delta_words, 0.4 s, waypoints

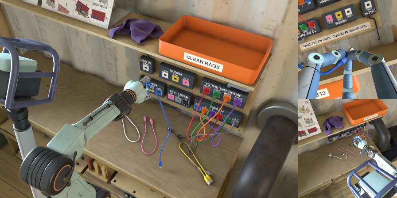R -14 831 943, 40 34 85, -49 -71 51, 8, tips 0 -13 146, 8 5 145, -11 7 146. Base. Camera 1298, 0 70 72, 100 0 0

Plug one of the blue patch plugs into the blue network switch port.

R right 0 close 8t500508496i493496495m509492494 B500500500
